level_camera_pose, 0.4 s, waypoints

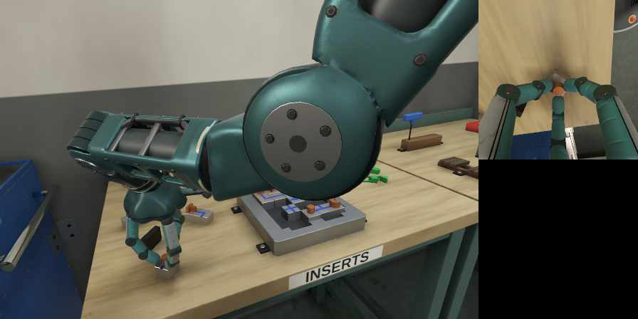R -148 324 389, 0 100 0, -37 0 -93, 19, tips 0 -18 152, 15 9 153, -15 9 152. Base. Camera 366, -2 36 93, 100 5 0
R463581347500600500463500407019t500500500i500500500m500500500 B500500500

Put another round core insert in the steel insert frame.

R463581347500600500463500407009t500505500i497498500m504498500
